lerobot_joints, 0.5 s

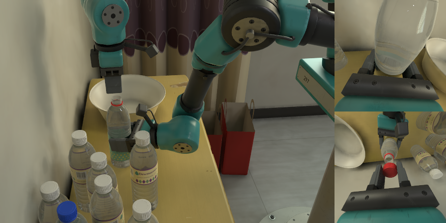R joints -10 62 60 157 -63 -160, 752 -30 267, 0 -1 -100, -2 100 -1, 31. L joints -16 80 92 3 -67 160, 754 -35 95, 94 -29 -16, -30 -95 0, 60. Camera 713 745 699, -10 -82 -56, -99 12 0
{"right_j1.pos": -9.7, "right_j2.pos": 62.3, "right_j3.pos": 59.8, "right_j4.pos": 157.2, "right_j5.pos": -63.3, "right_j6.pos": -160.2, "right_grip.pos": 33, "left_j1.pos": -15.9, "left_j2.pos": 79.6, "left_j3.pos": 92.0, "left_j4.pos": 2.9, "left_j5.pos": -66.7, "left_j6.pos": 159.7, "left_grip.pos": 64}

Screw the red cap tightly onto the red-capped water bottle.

{"right_j1.pos": -9.5, "right_j2.pos": 62.4, "right_j3.pos": 60.4, "right_j4.pos": 157.0, "right_j5.pos": -62.6, "right_j6.pos": -160.1, "right_grip.pos": 0, "left_j1.pos": -15.9, "left_j2.pos": 79.6, "left_j3.pos": 92.0, "left_j4.pos": 2.9, "left_j5.pos": -66.6, "left_j6.pos": 159.7, "left_grip.pos": 60}
